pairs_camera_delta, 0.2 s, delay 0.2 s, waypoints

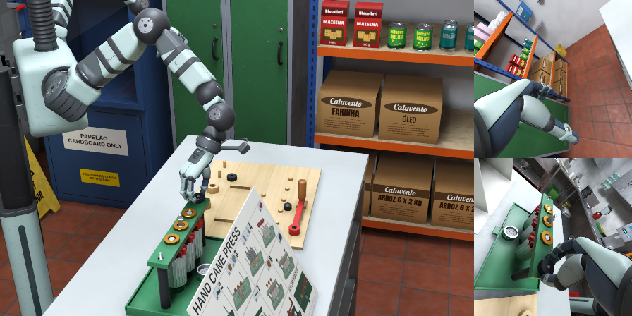R -96 94 1649, 2 89 46, -73 33 -60, 21, tips 6 20 103, 20 53 105, 6 54 105, -8 34 51. L -226 -364 2340, 2 88 47, -93 19 -31, 81, tips 13 10 103, 18 -89 104, 3 -89 105, -11 -90 102. Base. Camera 1013, -3 -88 -47

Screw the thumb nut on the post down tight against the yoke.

R: position x=-1 y=+0 z=+0 rotation rx=+0.9 ry=+15.3 rz=+8.0 grip=-16 thumb thumb_x=+13 thumb_y=+29 thumb_z=-11 index index_x=-2 index_y=-12 index_z=-5 middle middle_x=-2 middle_y=-14 middle_z=-6 ring ring_x=+0 ring_y=+1 ring_z=-3 | L: position x=+0 y=+0 z=+1 | base forward=+0 left=+0 turn_left=+0.0
